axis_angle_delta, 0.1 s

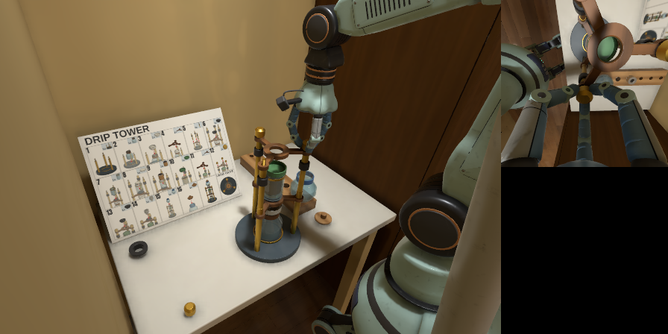R 263 -37 315, 1 0 -100, 62 -79 0, 19, tips 0 -17 146, 15 8 146, -15 9 146. Base. Camera 15 539 659, 48 -67 -56, -80 -60 4

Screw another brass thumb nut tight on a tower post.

position: 0.0 0.0 0.0; rotation: 0.00 0.00 -1.00 9.0; gripper: 0.4; thumb: 0.0 1.9 -1.0; index: -2.6 -1.3 -1.7; middle: 2.4 -1.6 -1.7
base: 0.0 0.0 0.0
